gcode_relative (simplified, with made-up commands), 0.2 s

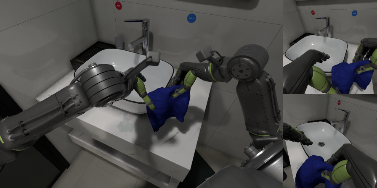R 364 -322 230, 16 44 -88, 96 -29 3, 9, tips 19 24 125, 21 48 125, 2 46 125, -12 47 122, -28 49 109. L 384 -227 245, -11 -52 -85, -96 27 -4, 96, tips 15 12 123, 21 -106 124, 4 -106 125, -13 -107 122, -28 -104 102. Camera 91 -42 591, 61 -34 -72, -49 -87 0

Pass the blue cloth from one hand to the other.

T1 G91 G1 X0.0 Y0.0 Z0.0 A0.0 B0.0 C0.0 S0.0
T2 G91 G1 X-1.2 Y-12.7 Z-22.2
